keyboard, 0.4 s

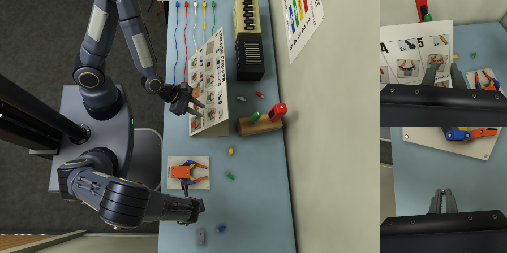R -10 1050 -31, 0 100 -1, 96 0 29, 8. L 33 882 339, 76 61 -23, -28 0 -96, 28. Base. Camera 1917, -1 96 30, 100 1 0

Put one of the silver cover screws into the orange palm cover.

R> a36 r6 w81 q13 x8
